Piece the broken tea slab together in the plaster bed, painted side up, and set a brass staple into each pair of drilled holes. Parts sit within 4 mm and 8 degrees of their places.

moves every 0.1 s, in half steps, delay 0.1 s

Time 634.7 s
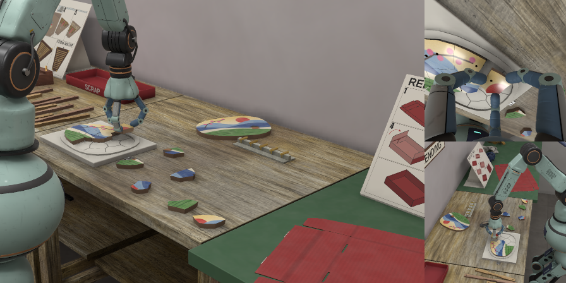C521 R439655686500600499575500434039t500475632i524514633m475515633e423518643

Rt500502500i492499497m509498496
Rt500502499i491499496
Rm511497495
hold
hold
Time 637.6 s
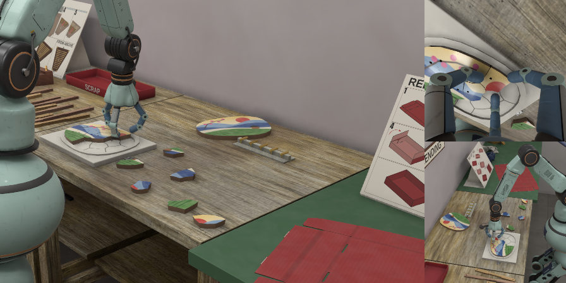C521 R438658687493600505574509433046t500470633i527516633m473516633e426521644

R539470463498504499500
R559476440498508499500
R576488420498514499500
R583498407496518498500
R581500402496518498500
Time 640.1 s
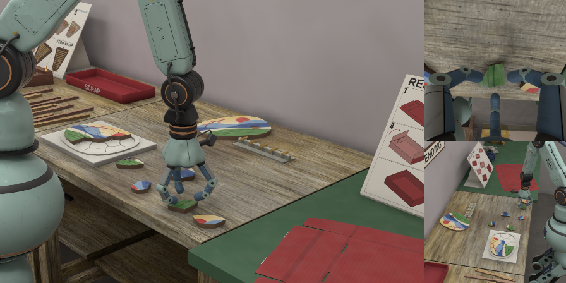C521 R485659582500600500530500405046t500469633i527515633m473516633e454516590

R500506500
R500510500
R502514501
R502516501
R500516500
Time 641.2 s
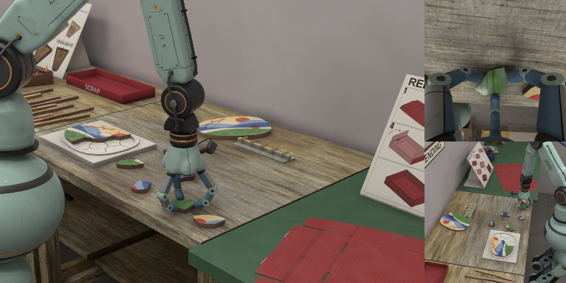C521 R485664582500600500530500405046t500469633i527515633m473516633e458519590

Rt500503500i495497500m504498500
Ri499499500m501500500
Rt500503499i497498498m504498498
Rt500504498i496498497
Rt500505498i495497497m505497497
hold
R500498500i494496497m506497497
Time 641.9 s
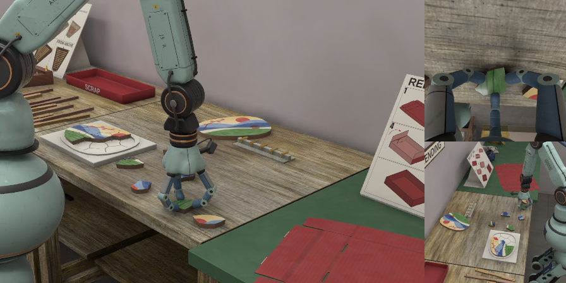C521 R485664582500600500530500405037t500473632i523513633m477513632e458519590

R500484500t500505498m506496497
R499468502500496500500i493496496m507496496
R498450513500480500500t500506497i492495496m508495496
R496442525500460500500
R494456546499440502500t500507497i491494495m509494495
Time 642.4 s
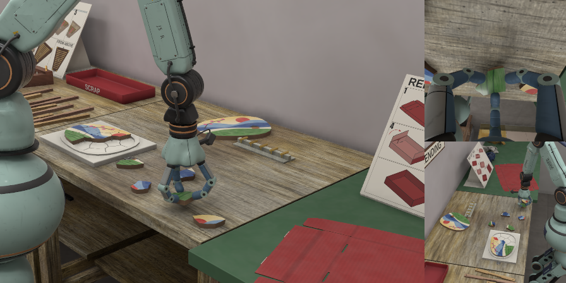C521 R485657583500600500536500407037t500473632i523513633m477513632e453514591

R492476565499424502500
R490492573500420500500
R485498575502420501500
R482500576502418501500
R480500575500418500500
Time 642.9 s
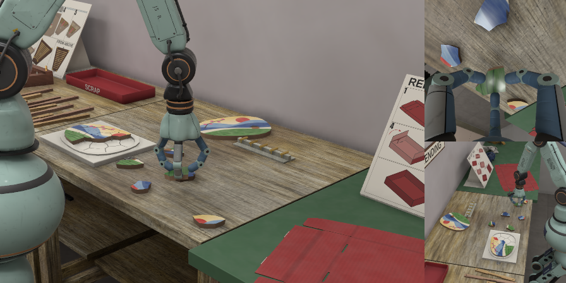C521 R482651600500600500587500450037t500473633i522513633m477513632e445510600

R479500572500420500500
R475500572502420501500
R471500571502420501500
R469500570502422501500
R466500568501420503500
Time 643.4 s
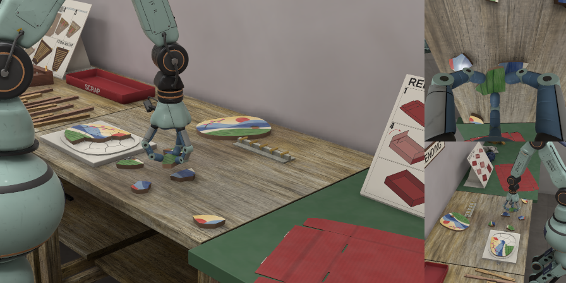C521 R476651620500600499597500526037t500473633i522513633m477513632e441509609

R460500565499420502500
R457498563500420500500
R455498562502420501500
R452500559502420501500
R450500555502420501500
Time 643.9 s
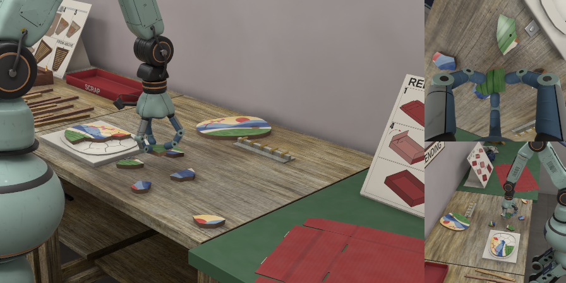C521 R465651638500600499551501586037t500473633i522513633m477513632e435509618

R446500553502420501500
R443500552500420500500
R440500548499420502500
R437500545501420503500
R436500542502420501500
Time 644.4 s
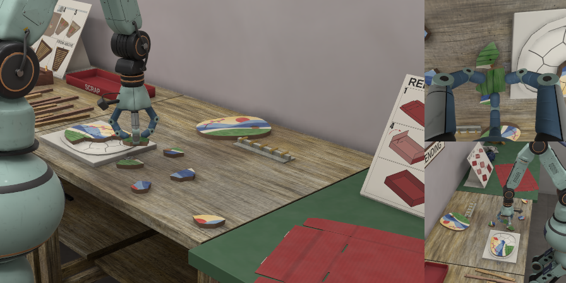C521 R450651653500600499477501597037t500473633i522513633m477513632e428509625

R435500541502420501500
R432500537499420502500
R432500533499420502500
R431502530502420501500
R433504527502422501500
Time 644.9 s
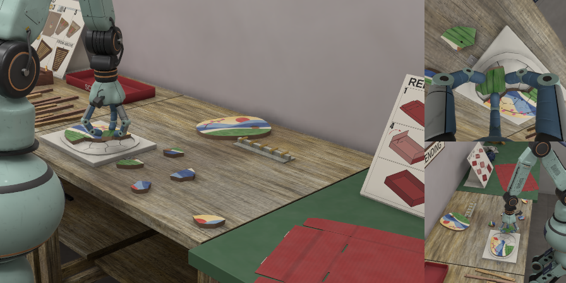C521 R432651663500600499415501553037t500473633i522513633m477513632e419509631

R436510524499430502500
R443518520499442502500
R455522513502464501500
R467520508502484501500
R482512504
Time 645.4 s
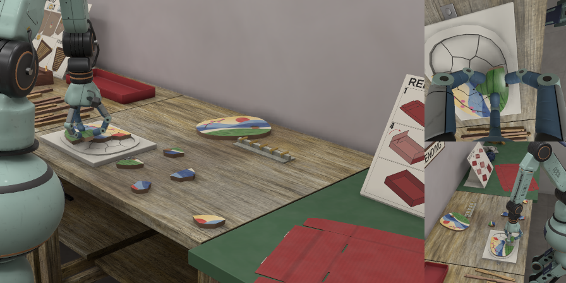C521 R416654670501600500400501497037t500473633i522513633m477513632e413511638

hold
R500500500502500501500
hold
hold
hold
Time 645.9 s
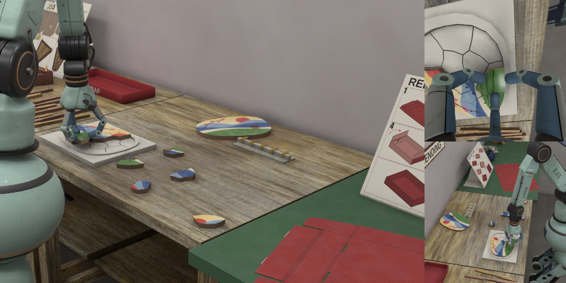C521 R413656670500600500400500495037t500473633i522513633m477513632e412512640

R501502498499498497500
R499504497498498495500
R499506497
R500508500501500498500
R501508503
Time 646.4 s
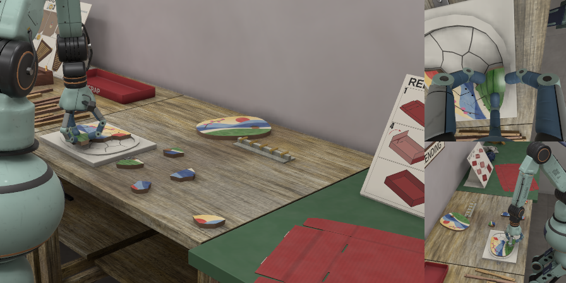C521 R413657670502600500400502494037t500473633i522513633m477513632e411513641

R501506503502500501500
R500506500504500504500
R499504497507500508500
R501504498509500509500
R503504499507500508500
